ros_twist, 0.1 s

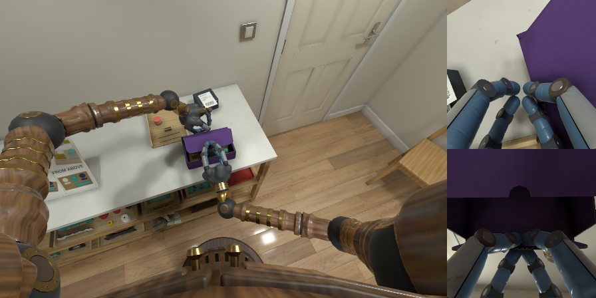R 585 21 160, 96 21 19, -28 66 70, 10, tips 0 -13 178, 13 -1 179, -4 17 180, -17 4 180. L 751 38 94, 18 -47 -86, -82 -56 14, 14, tips 0 17 179, 17 0 179, 0 -17 179, -15 -1 178. Base. Camera 104 -4 920, 52 -4 -85, -8 -100 0

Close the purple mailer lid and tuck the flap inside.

right_twist: {linear: {x: 0.034, y: 0.003, z: -0.041}, angular: {x: -0.05, y: 0.09, z: 0.02}}
right_gripper: {position: 0.008}
right_thumb: {thumb_x: 0.000, thumb_y: -0.018, thumb_z: -0.005}
right_index: {index_x: 0.000, index_y: 0.000, index_z: 0.000}
right_middle: {middle_x: 0.002, middle_y: 0.016, middle_z: 0.011}
right_ring: {ring_x: -0.011, ring_y: 0.005, ring_z: 0.011}
left_twist: {linear: {x: 0.000, y: 0.000, z: 0.000}, angular: {x: 0.00, y: 0.00, z: 0.00}}
left_gripper: {position: 0.014}
left_thumb: {thumb_x: 0.000, thumb_y: 0.000, thumb_z: 0.000}
left_index: {index_x: 0.000, index_y: 0.000, index_z: 0.000}
left_middle: {middle_x: 0.000, middle_y: 0.000, middle_z: 0.000}
left_ring: {ring_x: 0.000, ring_y: 0.000, ring_z: 0.000}
cmd_vel: {linear: {x: 0.000, y: 0.000}, angular: {z: 0.00}}
